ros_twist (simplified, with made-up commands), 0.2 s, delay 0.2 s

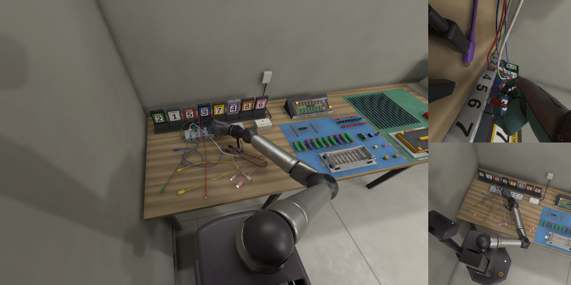R 669 9 62, 92 10 -38, -7 99 11, 4, tips 17 34 106, 20 60 109, 6 45 62, -10 43 56, -22 42 51. Base. Camera 15 138 762, 60 -12 -79, -19 -98 0

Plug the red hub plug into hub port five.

twist: {linear: {x: 0.000, y: 0.000, z: 0.000}, angular: {x: 0.00, y: 0.00, z: 0.00}}
gripper: {position: 0.000}
thumb: {thumb_x: 0.004, thumb_y: 0.013, thumb_z: -0.011}
index: {index_x: 0.004, index_y: -0.010, index_z: -0.008}
middle: {middle_x: 0.000, middle_y: 0.000, middle_z: 0.000}
ring: {ring_x: 0.000, ring_y: 0.000, ring_z: 0.000}
little: {little_x: 0.000, little_y: 0.000, little_z: 0.000}
cmd_vel: {linear: {x: 0.000, y: 0.000}, angular: {z: 0.00}}
